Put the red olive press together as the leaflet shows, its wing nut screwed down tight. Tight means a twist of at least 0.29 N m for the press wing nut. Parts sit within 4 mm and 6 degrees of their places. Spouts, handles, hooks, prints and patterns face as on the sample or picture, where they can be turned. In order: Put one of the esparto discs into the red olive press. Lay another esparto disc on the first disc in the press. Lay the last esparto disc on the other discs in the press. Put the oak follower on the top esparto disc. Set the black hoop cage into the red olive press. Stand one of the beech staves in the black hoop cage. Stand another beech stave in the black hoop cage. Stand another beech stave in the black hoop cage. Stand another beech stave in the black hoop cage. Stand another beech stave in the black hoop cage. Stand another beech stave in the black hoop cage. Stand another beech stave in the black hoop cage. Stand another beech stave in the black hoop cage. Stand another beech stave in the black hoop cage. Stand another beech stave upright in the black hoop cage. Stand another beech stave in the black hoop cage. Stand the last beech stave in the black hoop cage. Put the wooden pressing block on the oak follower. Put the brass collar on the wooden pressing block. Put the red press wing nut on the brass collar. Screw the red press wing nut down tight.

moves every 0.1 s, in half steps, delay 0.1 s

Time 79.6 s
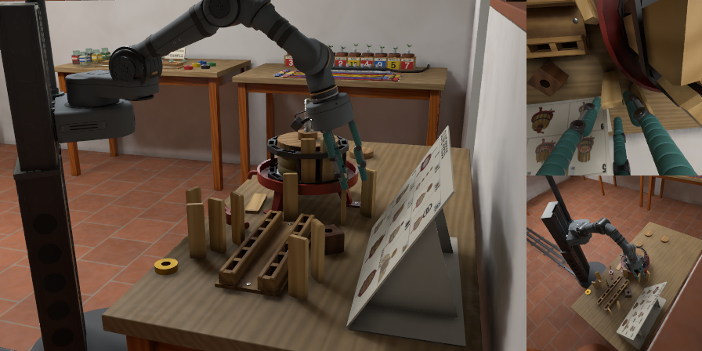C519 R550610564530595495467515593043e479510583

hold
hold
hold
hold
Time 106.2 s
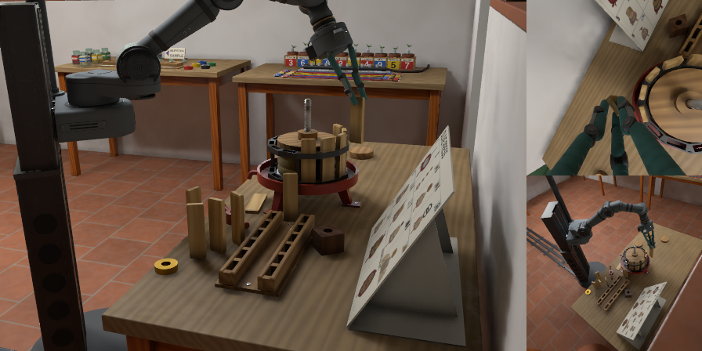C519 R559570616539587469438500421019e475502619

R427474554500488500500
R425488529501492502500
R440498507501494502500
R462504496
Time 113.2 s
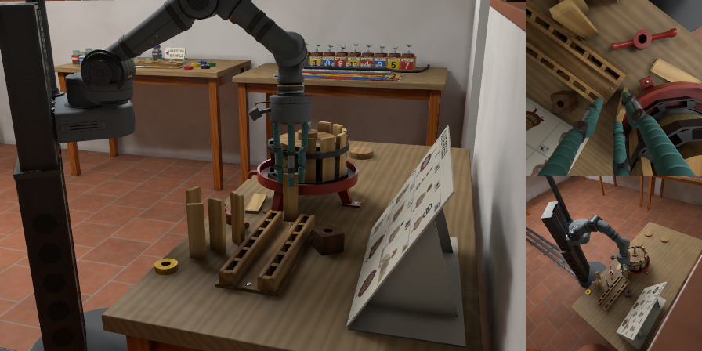C519 R515610566499599486414506550042e465505581

R498410501500502500500
R494390502500508500500
R481384512503526501500
R471392523503548501500
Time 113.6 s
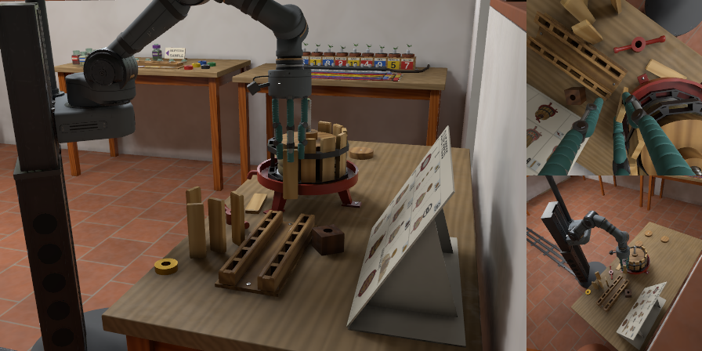C519 R514592566500599486415507552042e460496582

R464408534503562501500
R464426545501570502500e478476520
R471442555501572502500e488486522
R476458562502572504500
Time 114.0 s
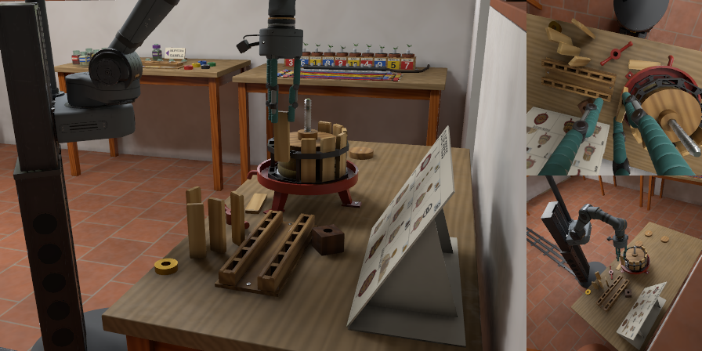C519 R507571573495599489445507583042e453488586

R484478567500566504500
R492494564499558503500
R495502550499544503500
R495504530501526502500
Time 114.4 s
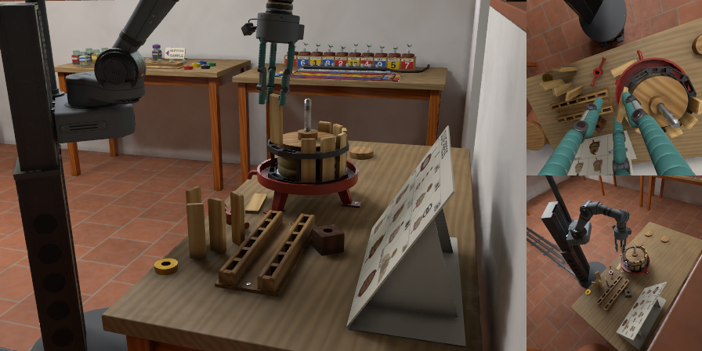C519 R504565587489599492492507599042e453486592

R497504514501512502500
hold
hold
hold
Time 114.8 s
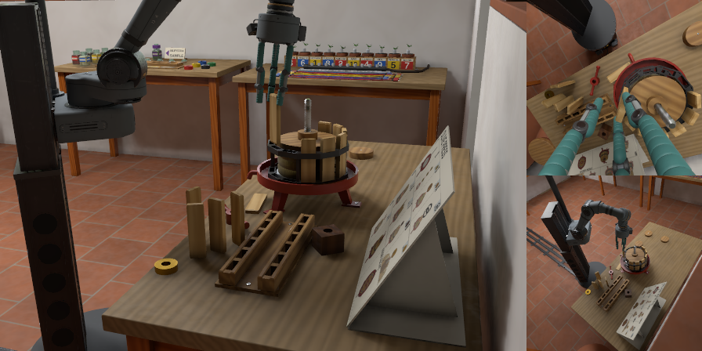C519 R503566591486599493504507600042e454486594

R501510497499500498500
R501524497
R502534499
R502542499
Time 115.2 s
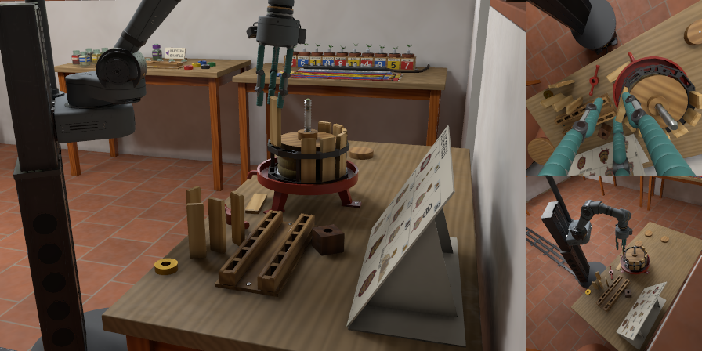C519 R503568591487599493504507600042e454486594

R500560500
R500576500
R500568500
R500550500
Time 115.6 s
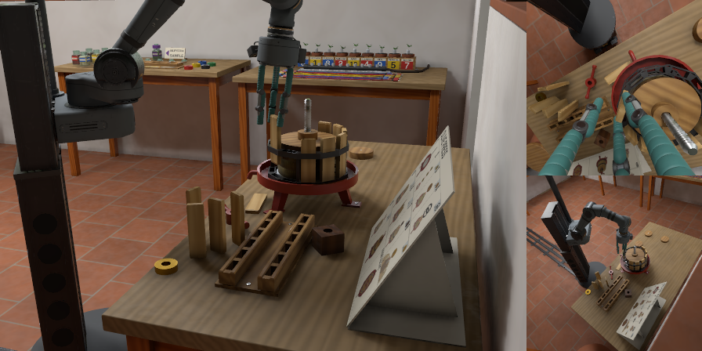C519 R503581591487599493504508600042e457489593

R500536500
R500526500
R500514500
R500504500
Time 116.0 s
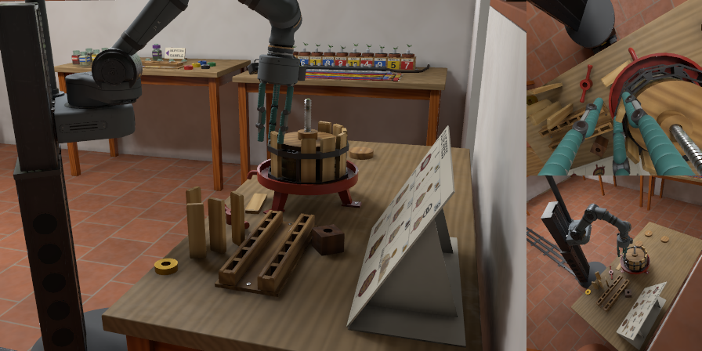C519 R503591591487599493504507600042e459492593

hold
hold
R500500500500500500511
hold
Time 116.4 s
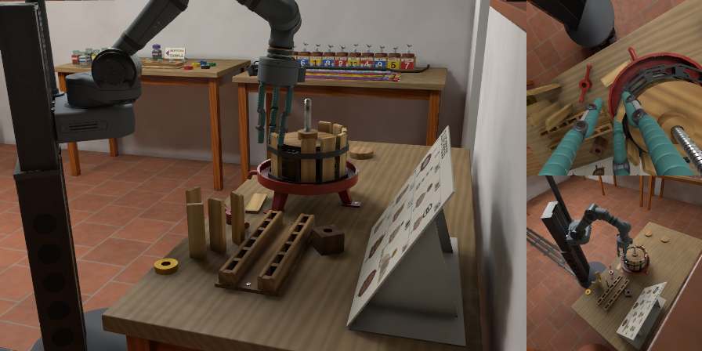C519 R503591591487599493504507600042e459492593

hold
hold
R501488502
R503466501
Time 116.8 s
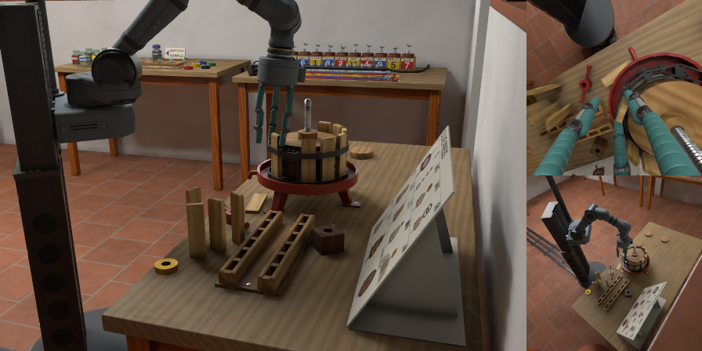C519 R503591591487599493504507600053e459492593

R496454484500504500500
R482456456503510501500
R467474425503516503500e469492450
R458500405505520502500
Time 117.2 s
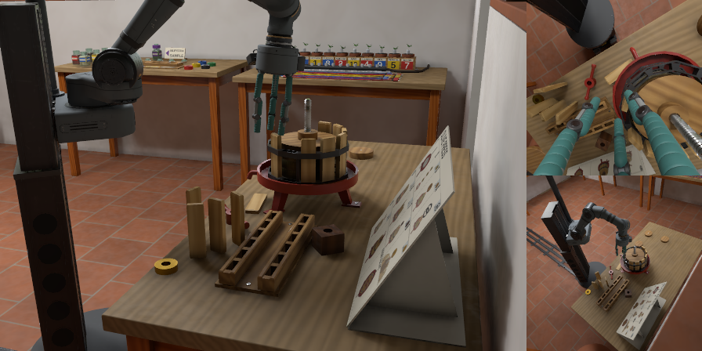C519 R502583587487599494508507599053e455489591

R453520396505522502483
R453528396505524502500
R453532398503524503500
R451534397503522501500
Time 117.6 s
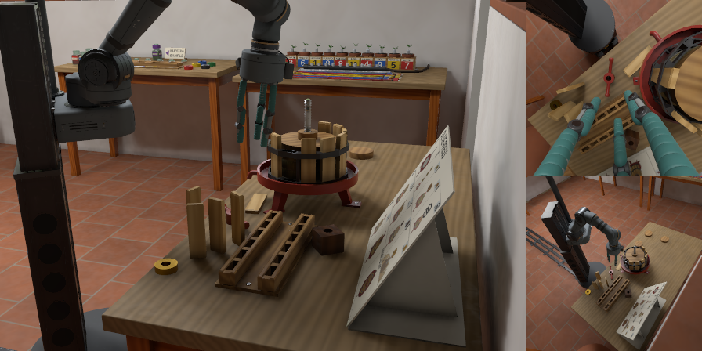C519 R492585565485599501524503597048e449489576

R451536397503522501500
R452538399503522503500
R457540405503520503500
R462540418502518504500
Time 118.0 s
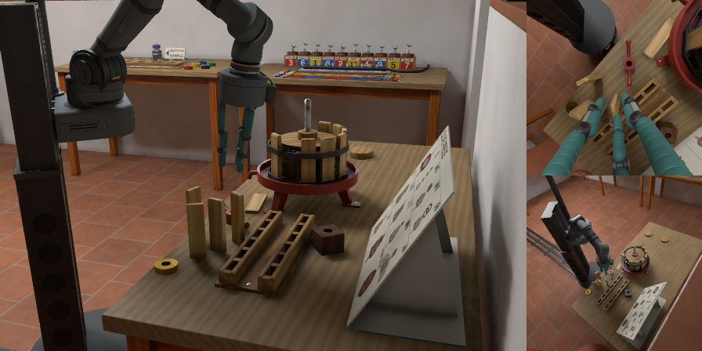C519 R481593542484598507540501591036e445494561

R470532437501514502500
R481524458500508500500
R489514479498504501500
R497506493498502501500
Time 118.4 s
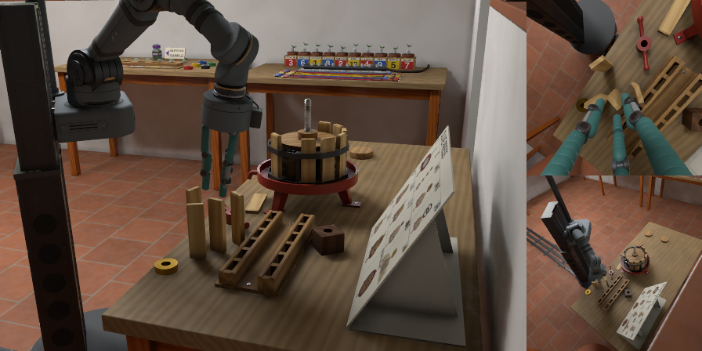C519 R474601528483598511550499587036e444500551

hold
hold
hold
R499520503
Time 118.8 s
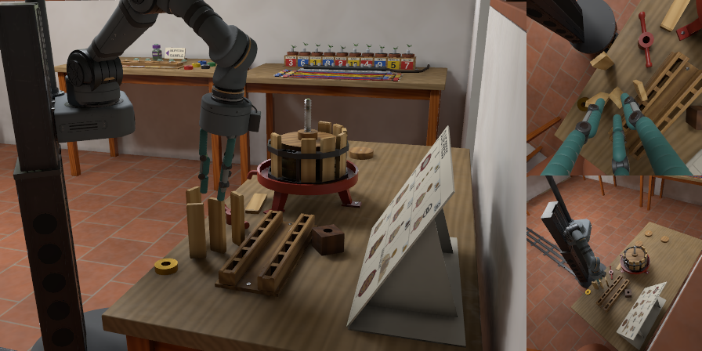C519 R474601527483598510551500586036e444500550

R495538504
R494540502
R496530502e501516493
R498516501e500510496
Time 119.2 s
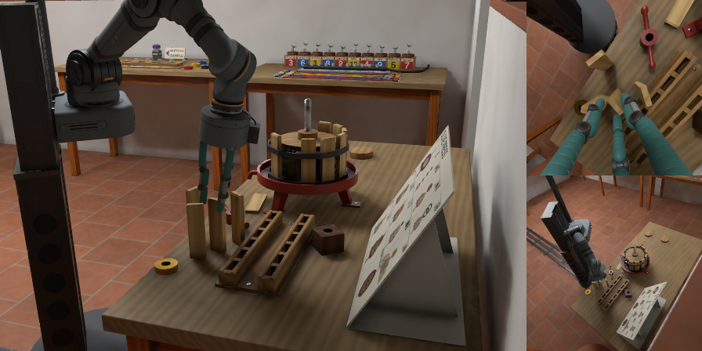C519 R473609527483598510551500586036e445502549

Re497502499
R502500499
R502500499500498500473
R500500500
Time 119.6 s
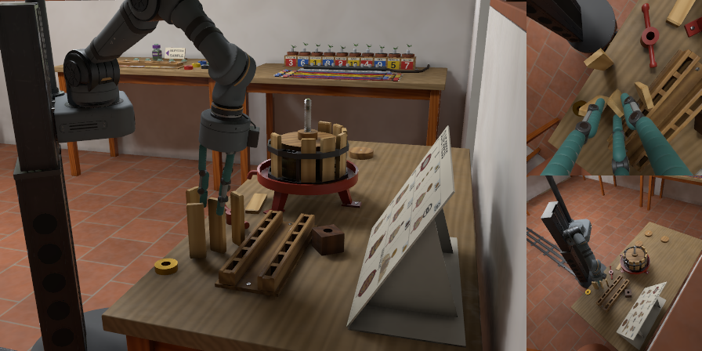C519 R473610527483598510551500586036e445504548

R500500500500500500500
hold
hold
hold
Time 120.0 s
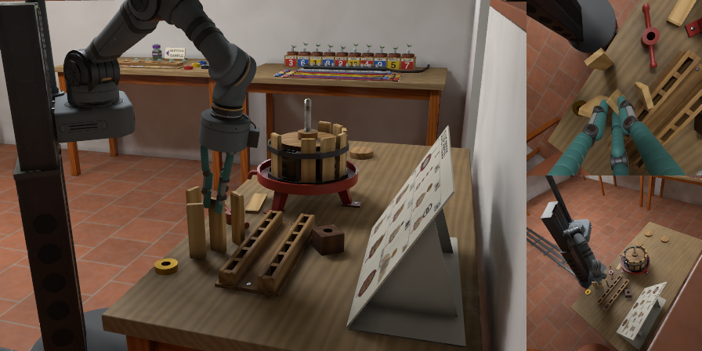C519 R473610527483598510550500586020e445504548

hold
hold
hold
hold
R501476502
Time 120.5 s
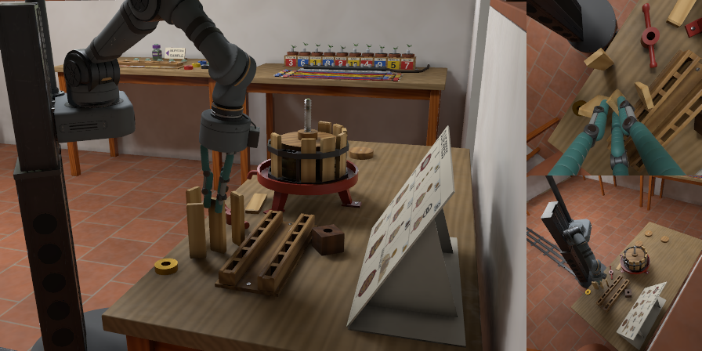C519 R473610527483598510550500586019e445504548

R500448504
R499420513
R503402523500502500500
R510394535
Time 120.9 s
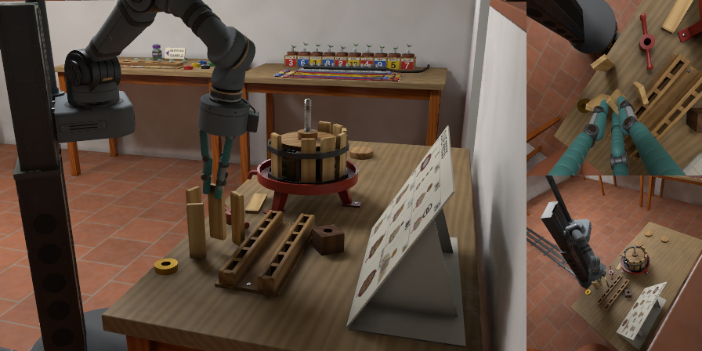C519 R473599529483598510550500586019e442498551

R516398545501502502500
R533412560
R549430573502502504500
R562448582
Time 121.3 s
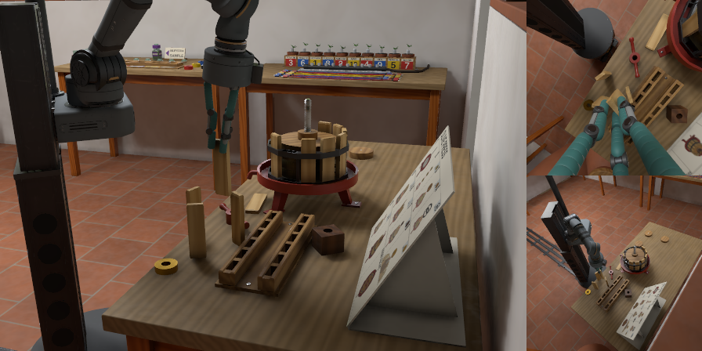C519 R477577538484598509552500586019e440489561

R570464586e543508541
R573474589
R573480589502502499500
R576484590
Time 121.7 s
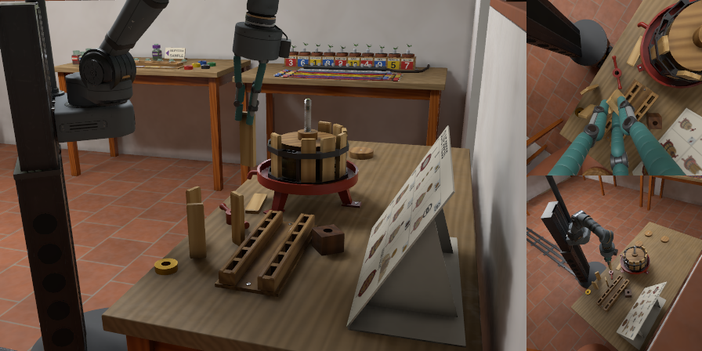C519 R492568556482598509552501585019e449490571

R576486585
R569492578
R558500567
R541504546499502498500
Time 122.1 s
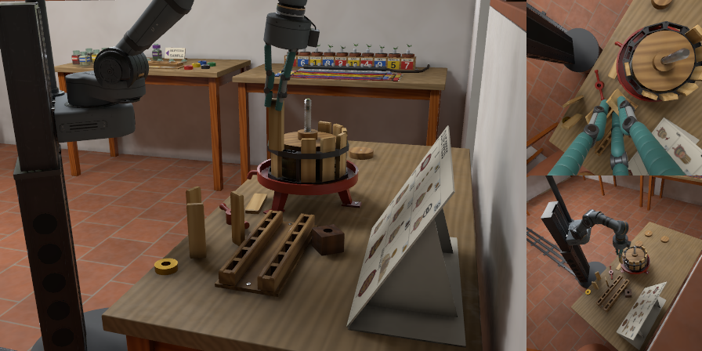C519 R508565575482598510553501585019e463494581

R525504529
R512502512
hold
hold
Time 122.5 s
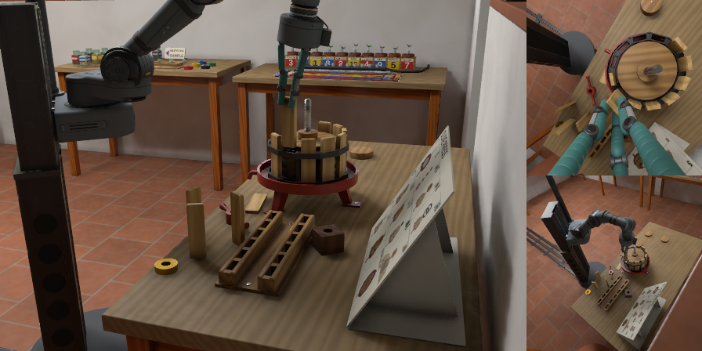C519 R514566583483598510554501584019e468497586

hold
R500510500
R499522498501500502500
R499534498
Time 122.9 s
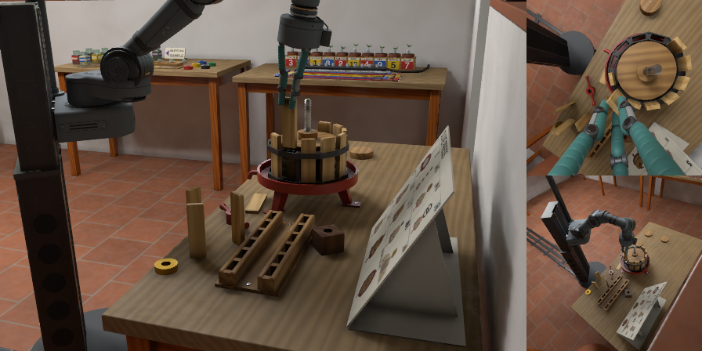C519 R514567583483598510554501584019e468497586

R499544498
R500562500e498516490
R500574500e499524487
R500566500
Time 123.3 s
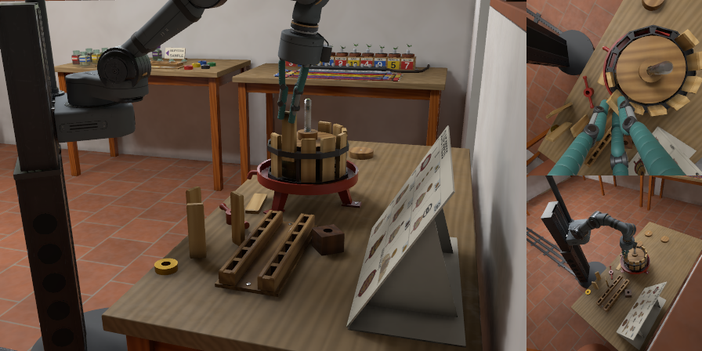C519 R514577582482598510554501584019e469500584

R500550500
R500536500
R500528500
R500516500
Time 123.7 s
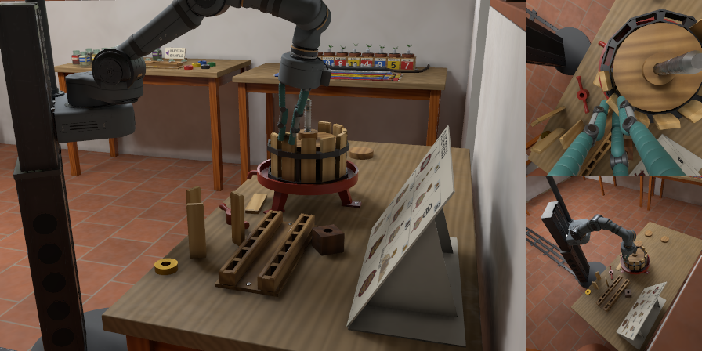C519 R514589583482598510554501584019e470504583

hold
R500500500
hold
R500500500500500500510
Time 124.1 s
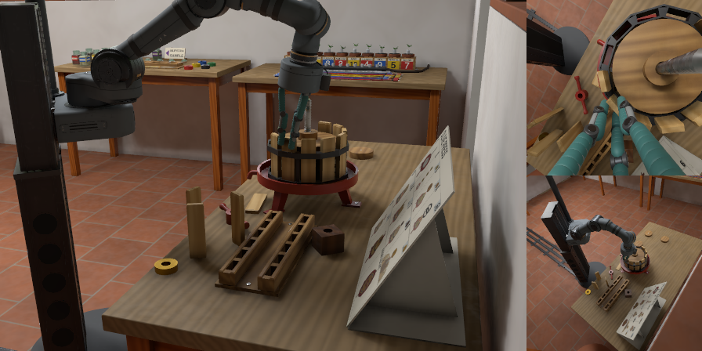C519 R514591582483598510554501584019e470504583

R500500500500500500509
hold
hold
R500498500
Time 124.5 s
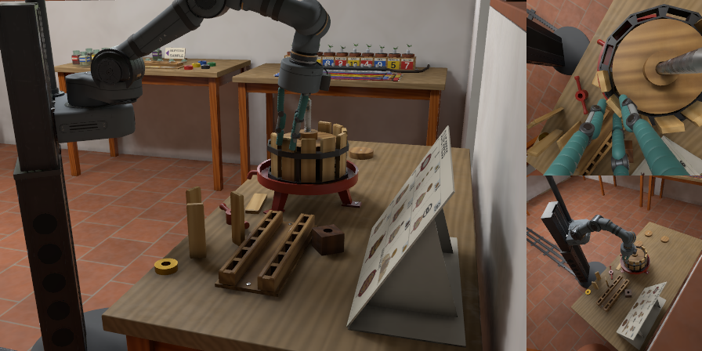C519 R514591582483598510554501584028e470504583

R502482499
R504466498500500500508
R504454498
R502448499
